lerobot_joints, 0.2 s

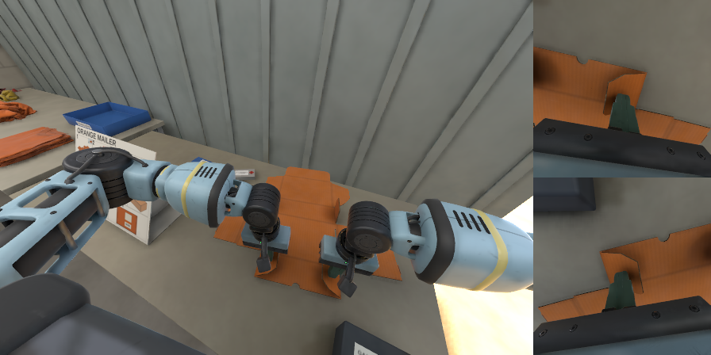R joints 111 30 -100 112 81 -76 80, 435 -86 47, 0 7 -100, -5 100 7, 0. L joints 111 31 -99 113 80 -76 85, 429 85 48, 1 -7 -100, -3 100 -7, 0. Torso joints 399. Base. Camera 200 24 533, 73 22 -64, 28 -96 0
{"right_j1.pos": 111.2, "right_j2.pos": 30.4, "right_j3.pos": -99.6, "right_j4.pos": 111.6, "right_j5.pos": 80.7, "right_j6.pos": -76.5, "right_j7.pos": 79.7, "right_grip.pos": 0, "left_j1.pos": 110.9, "left_j2.pos": 30.8, "left_j3.pos": -99.4, "left_j4.pos": 113.1, "left_j5.pos": 79.9, "left_j6.pos": -76.3, "left_j7.pos": 85.2, "left_grip.pos": 0, "t1.pos": 399.0, "forward.pos": 0.0, "left.pos": 0.0, "turn_left.pos": 0.0}

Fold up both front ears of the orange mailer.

{"right_j1.pos": 115.5, "right_j2.pos": 34.8, "right_j3.pos": -96.9, "right_j4.pos": 114.1, "right_j5.pos": 86.3, "right_j6.pos": -79.7, "right_j7.pos": 76.4, "right_grip.pos": 0, "left_j1.pos": 115.0, "left_j2.pos": 35.5, "left_j3.pos": -96.4, "left_j4.pos": 116.2, "left_j5.pos": 85.4, "left_j6.pos": -79.6, "left_j7.pos": 82.7, "left_grip.pos": 0, "t1.pos": 400.3, "forward.pos": -0.1, "left.pos": -0.1, "turn_left.pos": 0.0}
